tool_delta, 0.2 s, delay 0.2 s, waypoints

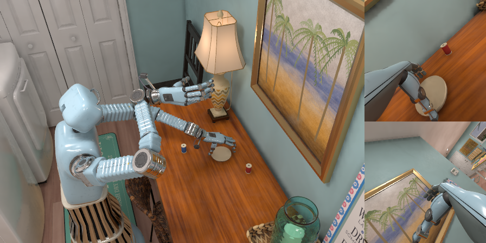R 22 760 1115, 71 -2 71, 68 -26 -69, 108, tips 16 23 126, 25 155 127, 7 155 127, -11 156 122, -28 156 103. L 146 1404 1352, 2 100 0, -99 2 -12, 108, tips 16 -22 126, 25 -161 125, 6 -160 125, -11 -158 121, -28 -157 102. Camera 1431, -4 65 76, 100 5 0

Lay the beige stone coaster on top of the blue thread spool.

R500500500500500501500 L501501509500500500499t500499500i500507503m500506503r500506501l500503503
